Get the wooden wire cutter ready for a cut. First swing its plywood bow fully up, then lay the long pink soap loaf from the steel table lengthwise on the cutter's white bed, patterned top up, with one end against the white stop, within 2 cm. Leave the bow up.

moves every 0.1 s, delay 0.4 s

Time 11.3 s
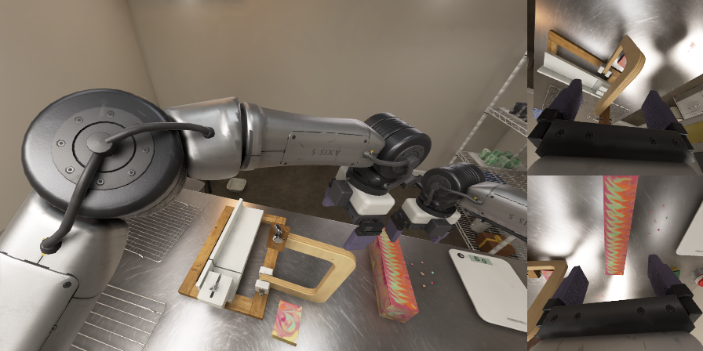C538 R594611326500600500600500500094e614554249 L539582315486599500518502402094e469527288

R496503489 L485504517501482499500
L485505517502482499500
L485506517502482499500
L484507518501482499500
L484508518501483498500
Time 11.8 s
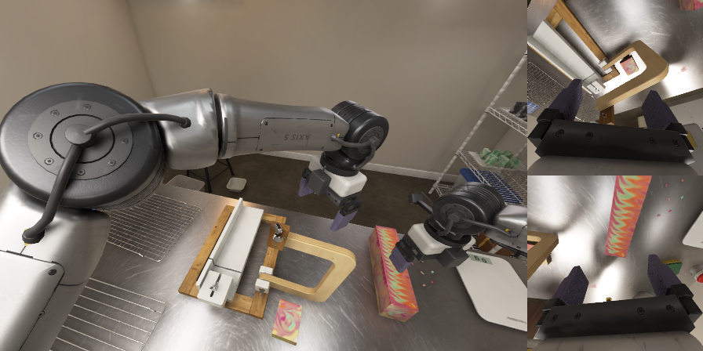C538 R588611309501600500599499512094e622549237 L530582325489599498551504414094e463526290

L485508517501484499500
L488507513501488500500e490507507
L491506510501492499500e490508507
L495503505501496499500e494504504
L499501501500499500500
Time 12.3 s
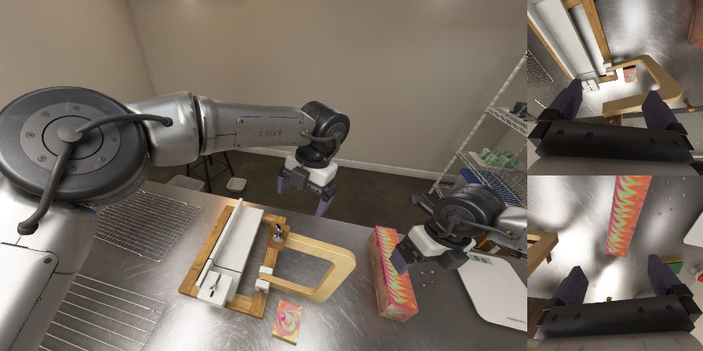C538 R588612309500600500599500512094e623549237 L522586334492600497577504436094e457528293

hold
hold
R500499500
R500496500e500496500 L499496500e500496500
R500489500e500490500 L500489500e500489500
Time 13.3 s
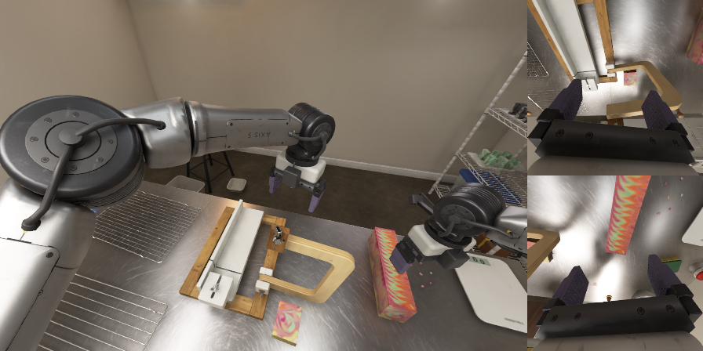C538 R588611309500600500599500512094e623550237 L519588338493600497583504445094e454531295

R500483500e500481501 L500482501e500481500
R500481500e500481500 L500480500e500481500
R500482500e500482500 L500481500e500482500
R500482500e500482500 L500483500e500482500
R500482500e500482500 L500482500e500482500
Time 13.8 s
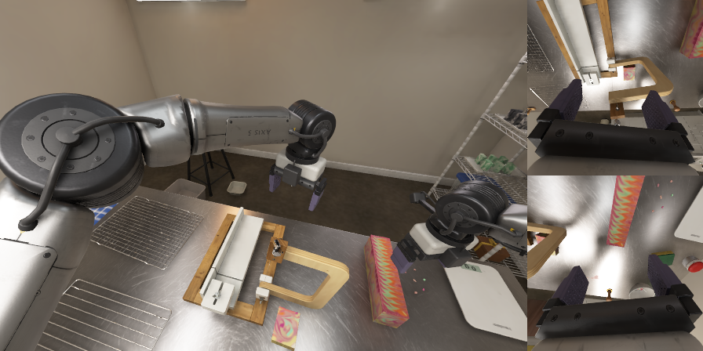C538 R588610309500600500599500512094e623550236 L519586338493600497583504445094e454531295

R500484500e500483501 L500484500e500483501
R500490500e500486501 L500490500e500486502
R500497500
hold
hold
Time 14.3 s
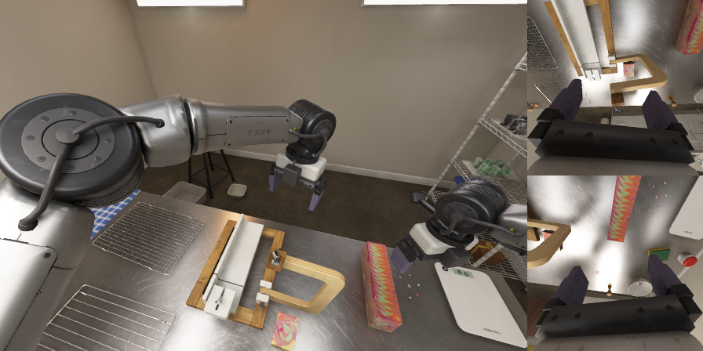C538 R588610309500600500599500512094e623549236 L519586338493600497583504445094e454531295

hold
hold
B502500497
B507500488
B515500474
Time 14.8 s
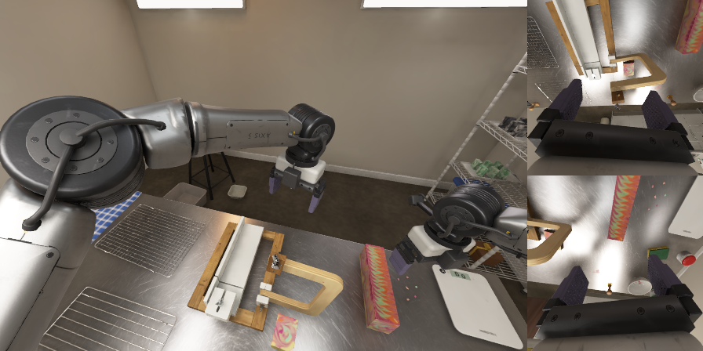C538 R588612309500600500599500512094e623549237 L519588338493600497583504445094e454531295

B524501460
B531502447
B536503438
B540504432
B541507429
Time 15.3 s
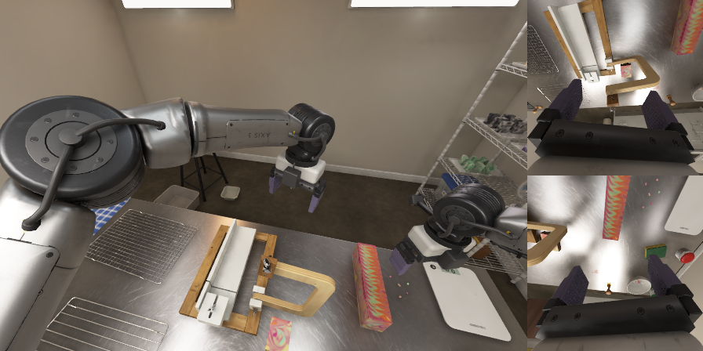C539 R588612309500600500599500512094e622549238 L519588338493600497583504445094e452530294

B541510429
B538511432
B534512438
B528511447
B522510458
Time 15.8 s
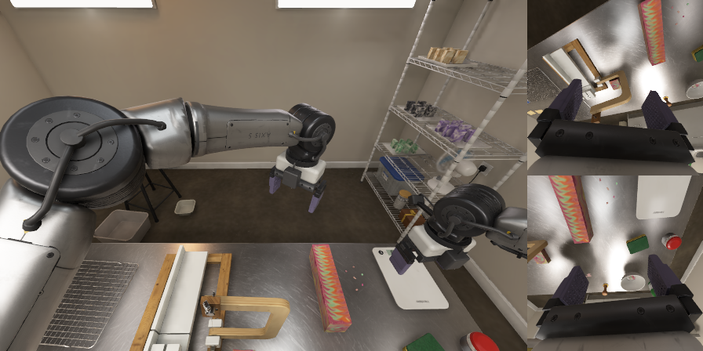C538 R588611309500600500599500512094e622549238 L519588338493600497583504445094e451531292

B515508471
B507504485
hold
hold
hold
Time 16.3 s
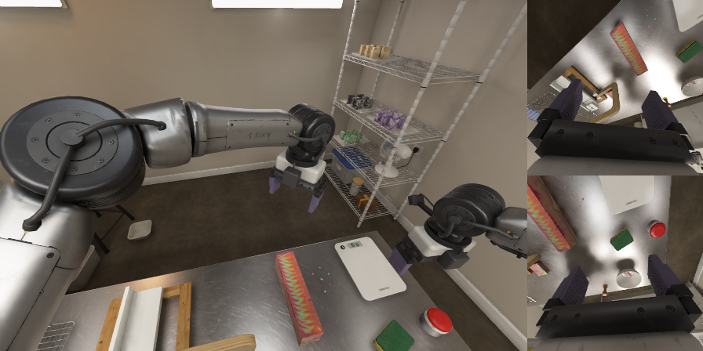C538 R588611309500600500599500512094e622549237 L519588338493600497583504445094e453531294

hold
hold
R498500500 L500502500
R490500498 L500510501500497500500
R479501496500499500500 L499521502500494500500
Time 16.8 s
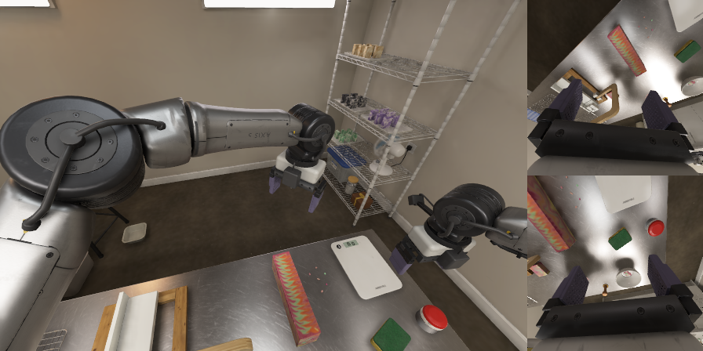C538 R588611309500600500599500512094e623549237 L519588338493600497583504445094e454530295

R466502494 L499533502501490499500
R457504492500498500500 L500542502501487499500e498520510
R452507491500497500500 L500547501501485499500e498525512
R451510491 L500548501501483499500
R451514492500498501500e479498521 L500548500501482499500e499526510
R453518492500497501500 L501547500502483499500e498529510
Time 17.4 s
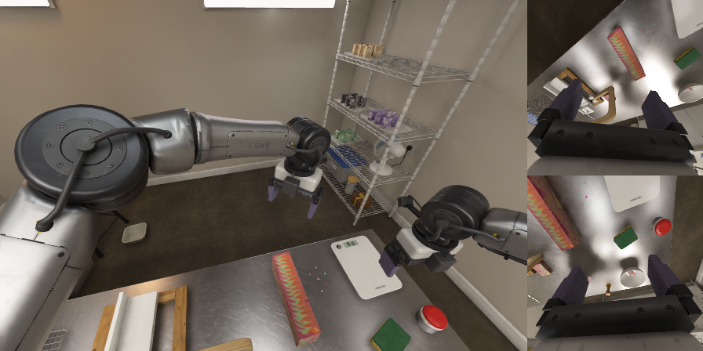C538 R579612307500600500599500513094e621548239 L518597338494600497588504453094e453534297

R456523492500497500500 L500545501502483498500e500526508
R459529492500497500500 L500546501501483498500e499531508
R464535493500497500500 L500547500501483499500e501533507
R469539494500498501500 L500548500502483499500e504530505
R475543496500498501500 L500547500502484499500e501533504
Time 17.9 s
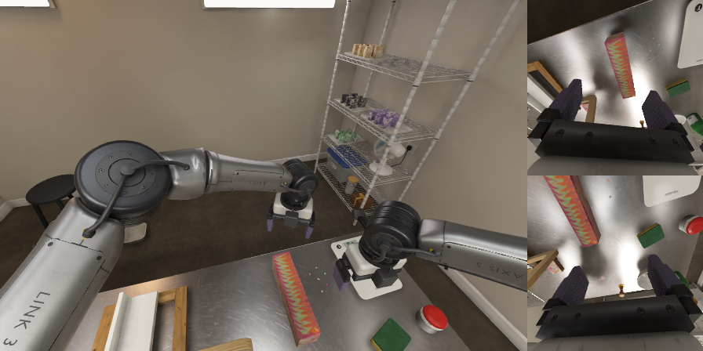C538 R553619302500600500598500518094e610547250 L519623339496600498598503483094e453549303

R481546497500497500500 L500543500501486499500
R487547498 L500534500501490499500
R492543499500498500500 L501522501501494499500
R497534499 L500511500500497500500
R499523500 L500503500
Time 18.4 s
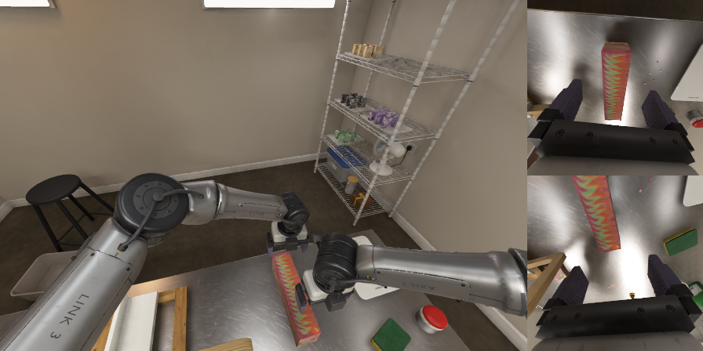C538 R534638299500600500597500523094e598557262 L519649339499600499599501515094e454566306

R500511500
hold
hold
hold
hold
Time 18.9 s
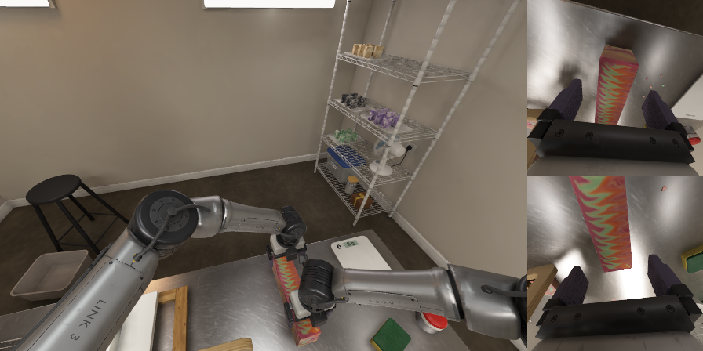C538 R530659298500600499597500526094e592570267 L519660339500600500596500526094e456574307

R500510500 L500510500
R500522500501499501500 L500521500
R499531499 L500531499
R500534500500500500460e492520504 L500534500500500500460e501532497
R500528501500500500460 L499528500500500500460
R499519500500500500460 L499519500501500500460
